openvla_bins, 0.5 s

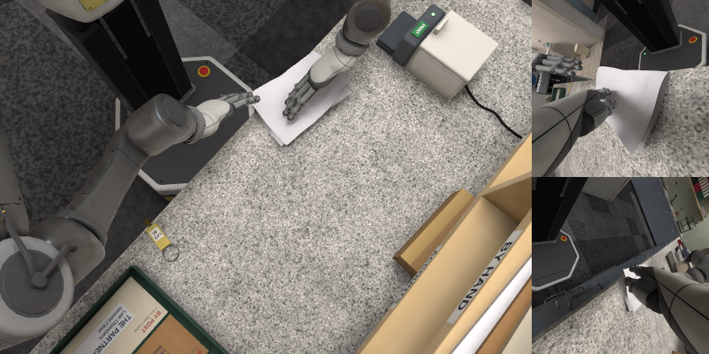R -86 -72 910, 27 52 81, 39 -83 40, 40, tips 30 105 101, 29 155 104, 4 166 110, -19 157 105. L 158 -179 985, 36 53 77, 93 -29 -23, 39, tips 31 -105 101, 29 -155 105, 4 -165 110, -19 -156 105. Camera 953, -1 -23 -97

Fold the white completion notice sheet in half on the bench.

135 120 132 126 129 128 98 128 128 128 128 128 128 128 128 128 128 128 128 127 130 133 128 128 128 96 128 128 128 128 128 128 128 128 128 128 128 128
